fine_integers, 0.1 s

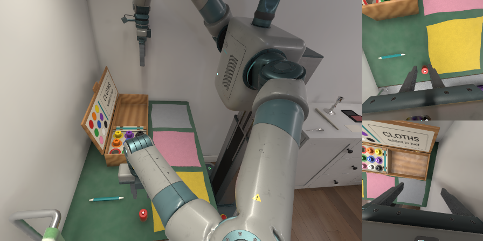R 471 -374 1128, 0 0 -100, 0 -100 0, 128. L 456 313 900, 0 -1 -100, -100 0 0, 37. Camera 429 639 1546, -17 -74 -65, -98 13 12
47080,-37391,112790,31402,0,-35,12800,45579,31347,89979,22141,-22192,73,3699

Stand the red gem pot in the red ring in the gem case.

47086,-37412,112769,31407,1,-19,12800,45195,35209,86266,22184,-22209,34,3699
